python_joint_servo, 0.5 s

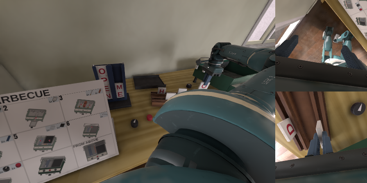R joints 63 121 -75 65 -74 89 -91, 84 -760 880, -1 1 -100, 60 -80 -1, 8. L joints 154 59 -110 107 -48 115 -128, 309 288 1110, 0 1 -100, 0 -100 -1, 110. Torso joints 249. Base. Head -50 36. Camera 86 -67 1193, 52 -62 -59, -77 -64 0
right.servo_j([1.093, 2.103, -1.308, 1.128, -1.299, 1.547, -1.593])
right.gripper.move(0.008)
left.servo_j([2.693, 1.035, -1.916, 1.867, -0.839, 2.011, -2.242])
left.gripper.move(0.110)
torso.move(0.249)
base.move(0.000, 0.000, 0.000)
head.move(-0.873, 0.628)

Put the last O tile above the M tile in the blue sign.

right.servo_j([1.020, 2.135, -1.026, 1.422, -1.301, 1.685, -1.322])
right.gripper.move(0.000)
head.move(-0.871, 0.626)
